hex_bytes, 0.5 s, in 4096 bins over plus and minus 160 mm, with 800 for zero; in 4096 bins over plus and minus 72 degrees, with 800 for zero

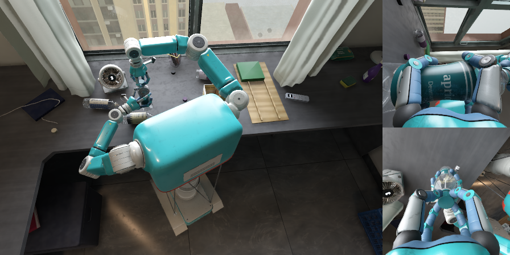R -225 866 767, 2 100 0, -19 1 -98, 24, tips 0 -17 122, 17 0 123, 0 20 123, -19 0 122. L -212 980 779, 74 -11 66, -53 -70 48, 65, tips 0 46 122, 30 0 122, 0 -32 122, -44 0 122. Base. Camera 1930, 3 87 50, 100 -4 0

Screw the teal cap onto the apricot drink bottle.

80381980E800800D86EE68008008007FF8007F08008008008008008008008008008008008009B58007F47FE800800800800800800800800800800800800
